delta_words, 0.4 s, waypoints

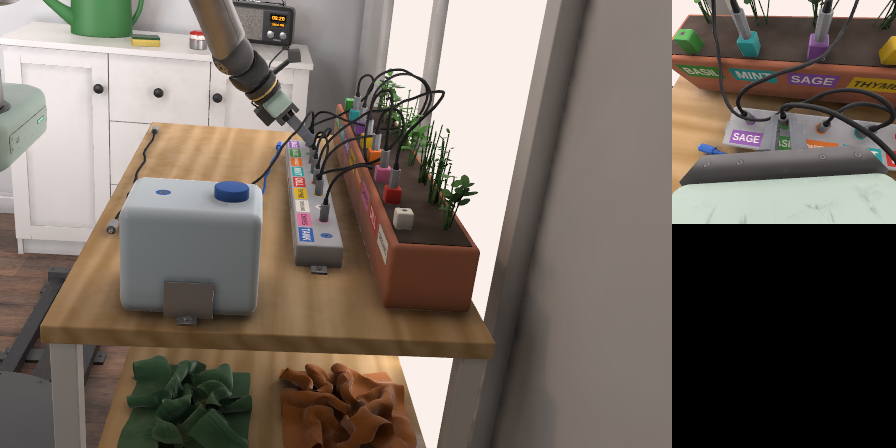R -18 398 1443, 68 70 21, 29 0 -96, 13. Base. Camera 470, 4 37 93, 100 -10 0

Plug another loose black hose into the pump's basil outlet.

R down 14 tipaway 0 close 12 B500499500
